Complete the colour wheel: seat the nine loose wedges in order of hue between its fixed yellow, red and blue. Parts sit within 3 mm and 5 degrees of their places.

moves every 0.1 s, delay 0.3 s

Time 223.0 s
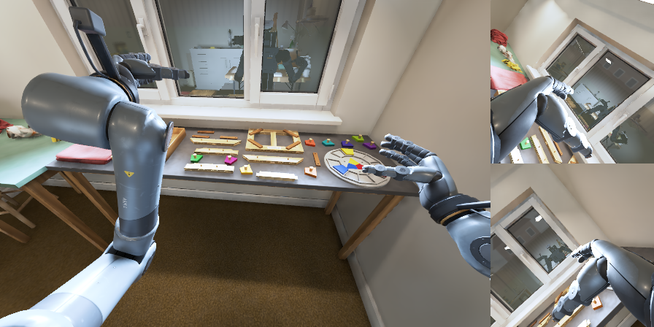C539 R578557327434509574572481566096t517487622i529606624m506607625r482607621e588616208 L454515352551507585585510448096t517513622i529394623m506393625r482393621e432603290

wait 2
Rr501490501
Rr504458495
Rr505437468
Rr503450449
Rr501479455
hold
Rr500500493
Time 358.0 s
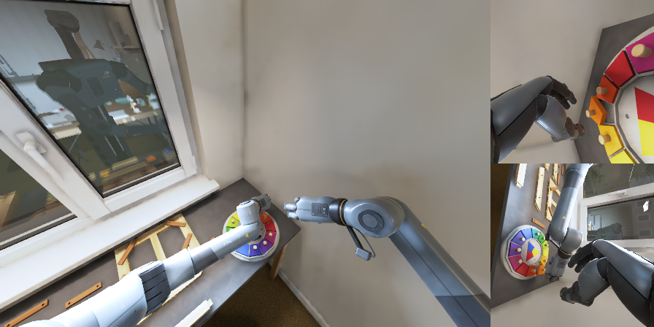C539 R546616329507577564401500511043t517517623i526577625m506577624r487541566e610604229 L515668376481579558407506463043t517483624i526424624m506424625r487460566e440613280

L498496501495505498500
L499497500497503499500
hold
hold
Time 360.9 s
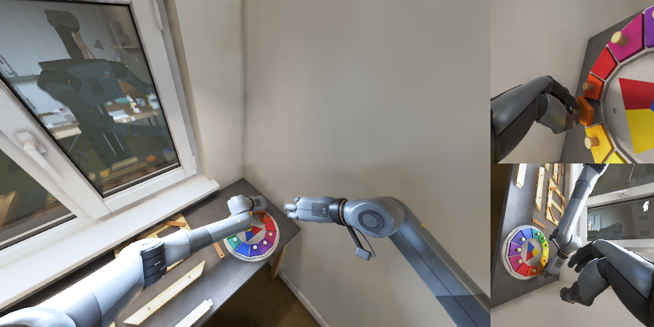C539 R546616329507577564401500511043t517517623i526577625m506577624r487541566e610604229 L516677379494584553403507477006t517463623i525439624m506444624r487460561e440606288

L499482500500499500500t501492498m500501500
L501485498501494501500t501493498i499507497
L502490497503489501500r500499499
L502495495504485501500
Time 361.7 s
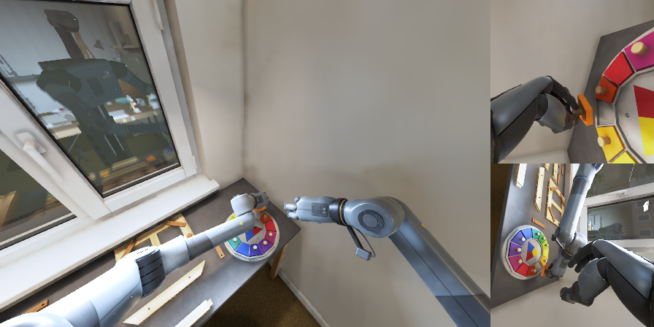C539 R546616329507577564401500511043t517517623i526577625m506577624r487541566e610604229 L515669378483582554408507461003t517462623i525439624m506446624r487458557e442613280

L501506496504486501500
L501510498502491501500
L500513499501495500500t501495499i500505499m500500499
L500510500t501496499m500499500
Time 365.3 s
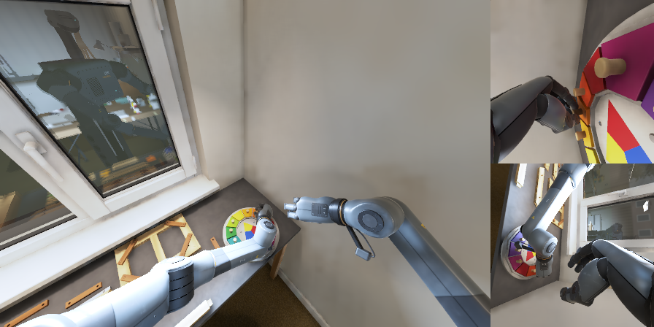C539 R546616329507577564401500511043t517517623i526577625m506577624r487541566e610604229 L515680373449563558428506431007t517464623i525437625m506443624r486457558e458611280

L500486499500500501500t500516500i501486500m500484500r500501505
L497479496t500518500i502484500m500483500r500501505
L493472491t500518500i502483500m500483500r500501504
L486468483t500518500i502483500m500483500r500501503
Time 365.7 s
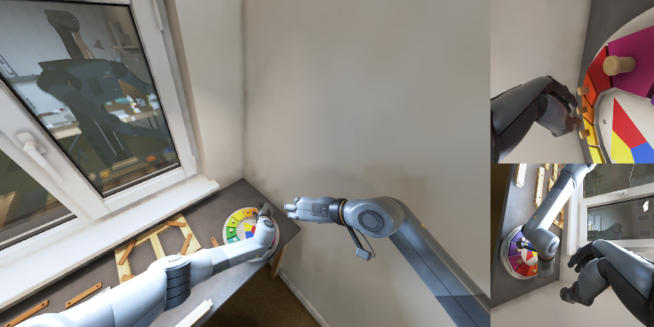C539 R546616329507577564401500511043t517517623i526577625m506577624r487541566e610604229 L515676373449563558428505431031t517475624i526426624m506430624r487459562e455612280

L480467476499500500500t500517500i502483500m500483500
L475469471t500514500i501487500m500483500r500500501
L473472468500499500500t500515498m500485500
L471476466i500495499
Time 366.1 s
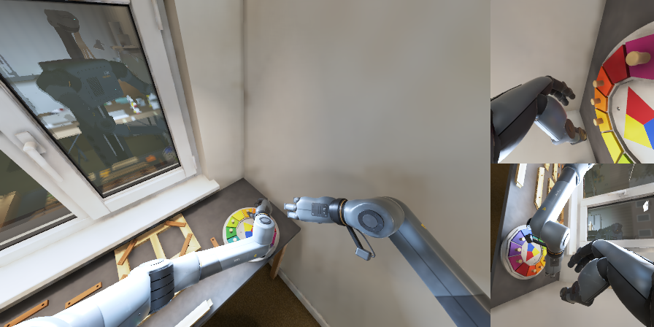C539 R546616329506577564401500510043t517517623i526577625m506577624r487541566e610604229 L509663367449563558428505431076t517498624i528403625m506408625r487460566e442615277

L471478467
L475483471
L480488477
L489494487
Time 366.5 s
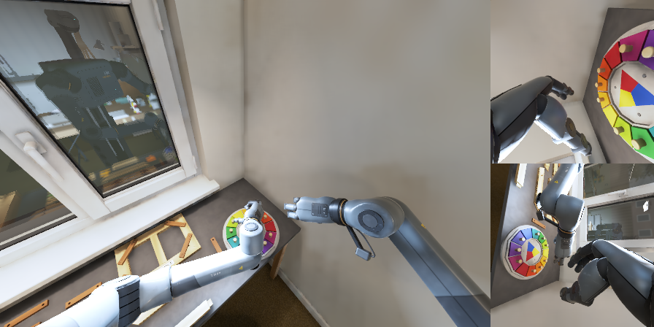C539 R546616329506577564401500510043t517517623i526577625m506577624r487541566e610604229 L497652353449563558428505431096t517512622i529395624m506393625r487460566e425617268

hold
hold
hold
L500500500
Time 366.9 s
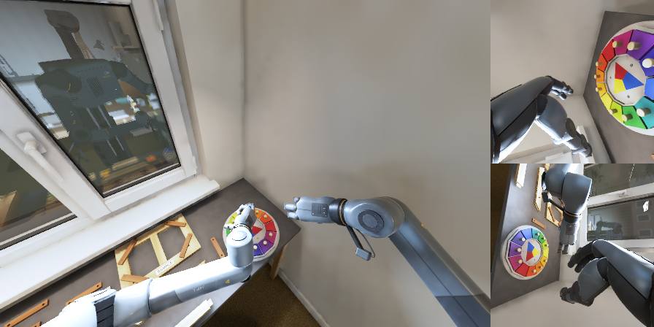C539 R546616329507577564401500511043t517517623i526577625m506577624r487541566e610604229 L492649347449563558428505431096t517513622i529394623m506393625r487460566e419617264

hold
hold
hold
hold
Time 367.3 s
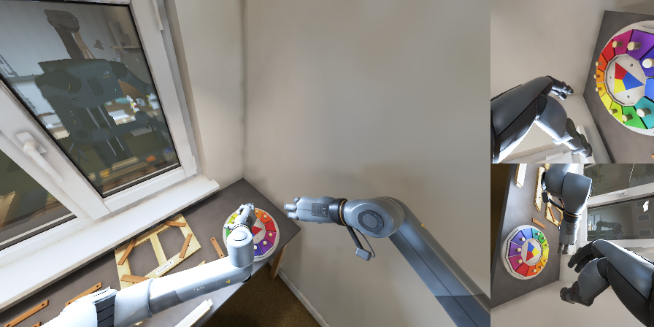C539 R546616329507577564401500511043t517517623i526577625m506577624r487541566e610604229 L492649347448563558428505431096t517513622i529394623m506393625r487460566e419617264

hold
hold
hold
hold
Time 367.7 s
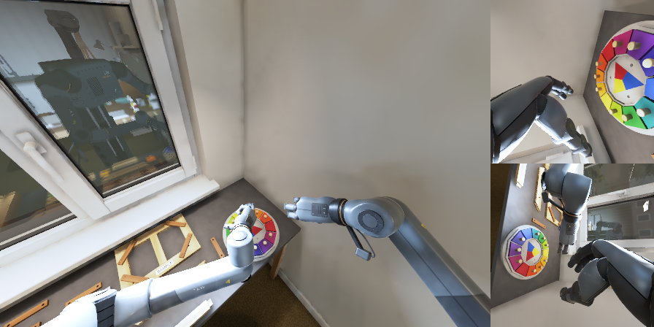C539 R546616329507577564401500511043t517517623i526577625m506577624r487541566e610604229 L492649347448563558428505431096t517513622i529394623m506393625r487460566e419617264

hold
hold
hold
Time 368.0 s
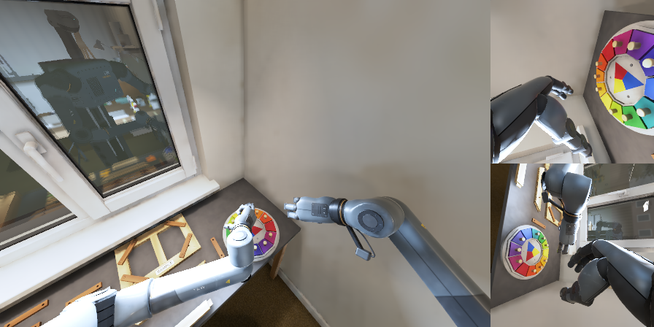C539 R546616329507577564401500511043t517517623i526577625m506577624r487541566e610604229 L492649347448563558428505431096t517513622i529394623m506393625r487460566e419617264

hold
hold
hold
hold
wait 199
done
